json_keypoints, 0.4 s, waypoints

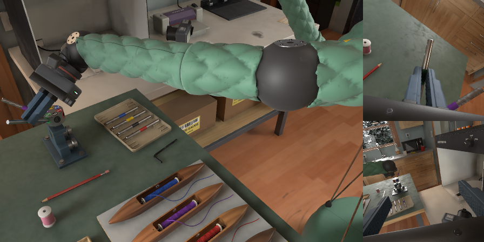R 642 -461 322, 93 36 -7, 36 -93 2, 110. L 1149 79 164, 57 64 -51, 81 -55 22, 9. Camera 807 680 643, -2 -77 -64, -100 2 0
{"right": {"points": [529.8, -504.3, 330.9, 618.2, -400.8, 321.0, 664.9, -522.1, 323.6]}, "left": {"points": [1080.2, 2.4, 224.9, 1160.6, 71.5, 166.9, 1137.3, 87.4, 160.7]}}

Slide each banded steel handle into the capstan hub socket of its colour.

{"right": {"points": [529.7, -504.3, 331.1, 618.1, -400.9, 320.9, 664.9, -522.1, 323.7]}, "left": {"points": [1078.4, -1.5, 223.2, 1155.2, 69.9, 164.1, 1139.1, 80.9, 159.7]}}
